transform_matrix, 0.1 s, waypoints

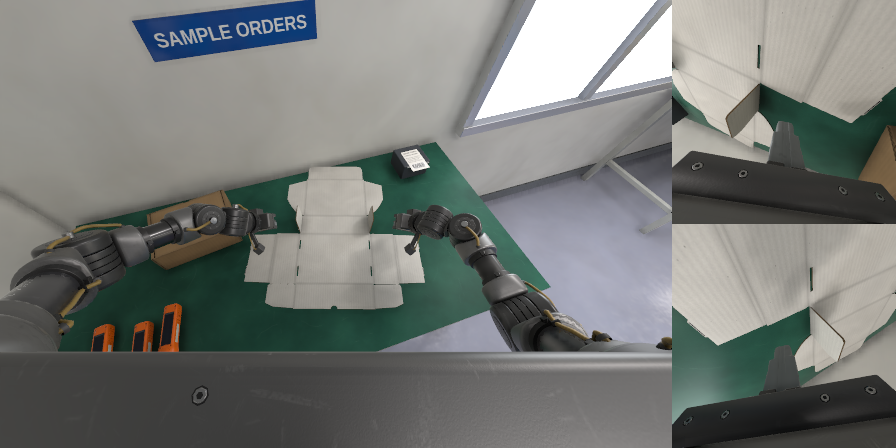R 602 -214 80, 48 27 -84, 1 95 31, 0. L 603 220 81, 48 -28 -83, 0 95 -32, 0. Base. Head 0 57. Camera 121 0 840, 54 0 -84, 0 -100 0
right matrix: -0.876 0.009 0.482 0.602 0.156 0.951 0.265 -0.214 -0.456 0.308 -0.835 0.080; gripper: 0.000
left matrix: -0.877 -0.002 0.480 0.603 -0.154 0.948 -0.277 0.220 -0.455 -0.317 -0.832 0.081; gripper: 0.000
base: 0.000 0.000 0.000
head: 0.000 1.001

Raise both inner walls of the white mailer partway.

right matrix: -0.903 0.004 0.429 0.550 0.055 0.993 0.106 -0.276 -0.426 0.119 -0.897 0.060
left matrix: -0.905 0.006 0.426 0.551 -0.049 0.992 -0.119 0.283 -0.423 -0.128 -0.897 0.061
head: 0.001 1.001
